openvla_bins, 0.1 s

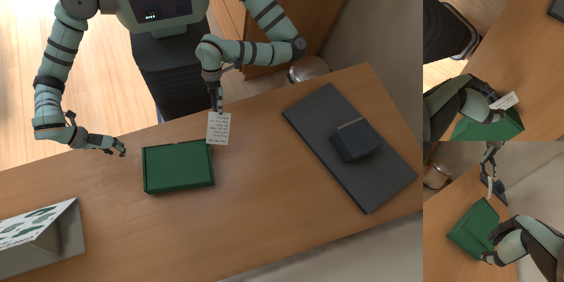R -302 35 861, 14 48 86, 99 -3 -14, 22, tips 13 22 105, 18 57 106, 3 57 106. L 28 -98 911, 17 98 1, 13 -1 -99, 18, tips 12 -24 105, 18 -55 106, 3 -55 105. Base. Camera 983, -3 -34 -94

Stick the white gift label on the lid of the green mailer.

142 134 127 131 124 126 70 128 128 128 128 128 128 128 128 128 115 134 125 121 128 125 57 128 128 128 128 128 128 128 128 128 128 128 128
